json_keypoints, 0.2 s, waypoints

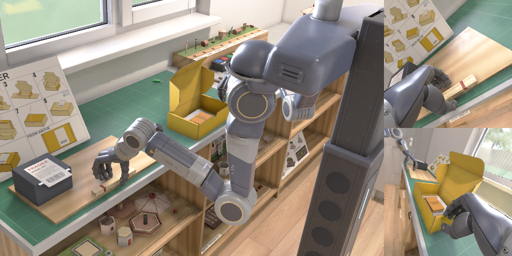R 463 -316 832, 0 50 -87, 62 68 39, 15, tips 15 32 124, 21 62 126, 4 62 125, -12 63 122, -27 65 109. L 453 280 784, 0 0 -100, -100 -1 0, 41, tips 15 -19 125, 21 -75 125, 4 -74 125, -12 -76 122, -27 -77 110. Base. Camera -336 979 1572, 52 -69 -50, -78 -62 6
{"right": {"points": [462.9, -375.6, 935.7, 452.3, -327.7, 824.8, 474.3, -303.8, 838.6], "thumb": [14.9, 31.7, 124.3], "index": [21.0, 62.0, 125.5], "middle": [3.9, 62.0, 125.3], "ring": [-12.3, 62.7, 121.7], "little": [-27.0, 65.0, 109.3]}, "left": {"points": [452.3, 280.1, 903.6, 422.4, 279.6, 783.4, 483.3, 280.1, 783.7], "thumb": [15.1, -18.5, 124.6], "index": [21.2, -74.5, 125.5], "middle": [4.0, -74.5, 125.4], "ring": [-12.5, -76.2, 121.5], "little": [-27.2, -77.5, 109.5]}, "base": [0.0, 0.0, 0.000]}

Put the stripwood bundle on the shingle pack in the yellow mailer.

{"right": {"points": [464.6, -373.4, 928.2, 453.1, -325.9, 817.4, 473.6, -303.8, 829.5], "thumb": [14.6, 31.7, 124.3], "index": [19.8, 55.1, 123.4], "middle": [4.0, 61.7, 124.8], "ring": [-12.3, 62.9, 121.7], "little": [-27.0, 64.9, 109.3]}, "left": {"points": [452.7, 279.7, 902.9, 425.1, 279.7, 782.8, 480.8, 280.4, 782.9], "thumb": [15.1, -23.5, 124.6], "index": [21.2, -69.5, 125.5], "middle": [4.0, -70.5, 125.4], "ring": [-12.5, -72.2, 121.5], "little": [-27.2, -75.5, 109.5]}, "base": [-0.2, -0.4, 0.000]}
